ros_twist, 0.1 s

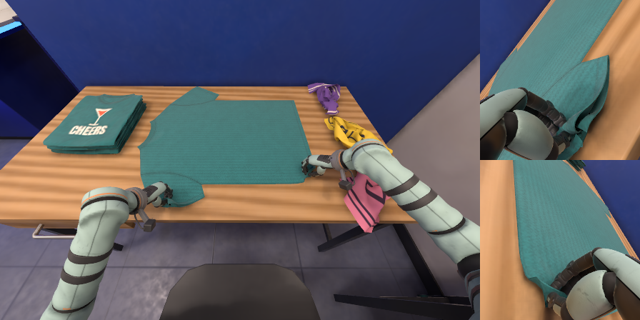R 465 -248 832, 0 0 -100, 70 71 0, 1, tips 14 37 100, 17 50 103, 4 51 103. L 363 236 832, 0 0 -100, -97 26 0, 0, tips 13 -40 99, 18 -49 103, 3 -49 103. Base. Head 0 45. Camera 146 -1 1343, 60 0 -80, 0 -100 0

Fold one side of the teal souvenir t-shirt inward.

right_twist: {linear: {x: 0.007, y: 0.012, z: 0.001}, angular: {x: 0.00, y: 0.00, z: 0.00}}
right_gripper: {position: 0.000}
right_thumb: {thumb_x: 0.000, thumb_y: 0.013, thumb_z: -0.008}
right_index: {index_x: 0.000, index_y: 0.000, index_z: 0.000}
right_middle: {middle_x: 0.000, middle_y: -0.012, middle_z: -0.003}
left_twist: {linear: {x: 0.010, y: -0.006, z: 0.002}, angular: {x: 0.00, y: 0.00, z: 0.00}}
left_gripper: {position: 0.000}
left_thumb: {thumb_x: 0.000, thumb_y: 0.000, thumb_z: 0.000}
left_index: {index_x: 0.000, index_y: 0.000, index_z: 0.000}
left_middle: {middle_x: -0.001, middle_y: -0.001, middle_z: 0.010}
cmd_vel: {linear: {x: 0.000, y: 0.000}, angular: {z: 0.00}}
head: {pan: 0.00, tilt: 0.00}
